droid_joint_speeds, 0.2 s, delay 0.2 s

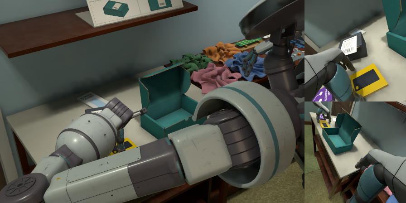R joints 31 57 23 122 86 -95 -10, 524 -433 981, -13 7 -99, 79 61 -6, 119, tips 21 -14 152, 30 125 155, 5 130 154. L joints 85 66 -71 128 38 -67 69, 636 229 835, 1 -9 -100, -100 0 -1, 56, tips 22 -6 154, 22 -111 156, 8 -55 92. Torso joints 401. Base. Camera -398 752 1732, 71 -48 -52, -57 -82 -2

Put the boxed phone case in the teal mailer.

[0.01, 0.00, -0.01, 0.00, 0.00, 0.00, 0.00, 0.00, 0.000, 0.000, 0.000, 0.000, 0.000, 0.000, 0.000, 0.000, 0.000, -0.02, 0.00, -0.01, -0.02, -0.02, 0.02, 0.00, 0.45, 0.000, 0.000, 0.000, 0.000, 0.000, 0.000, 0.000, 0.000, 0.000, 0.000, 0.000, 0.000, 0.00]
